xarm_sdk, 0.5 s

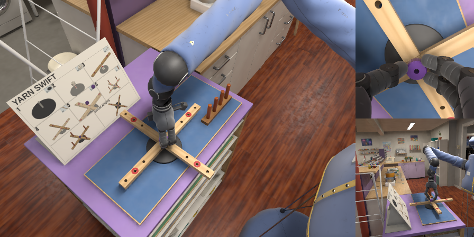R 721 118 94, 1 0 -100, -77 63 0, 22, tips 0 -22 176, 15 19 177, -15 25 178. Camera 408 523 908, 31 -50 -81, -85 -53 0
arm.set_servo_cartesian([720.9, 117.7, 93.5, -179.8, 0.5, -129.4])
arm.set_gripper_position(120)
arm.move_thumb(0.0, -22.1, 176.2)
arm.move_index(15.2, 18.9, 177.4)
arm.move_middle(-15.2, 24.9, 177.9)

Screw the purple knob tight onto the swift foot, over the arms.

arm.set_servo_cartesian([718.0, 119.9, 91.3, -180.4, 0.2, -184.5])
arm.set_gripper_position(37)
arm.move_thumb(0.0, -4.3, 169.3)
arm.move_index(15.2, 7.7, 173.6)
arm.move_middle(-15.2, 11.2, 173.8)
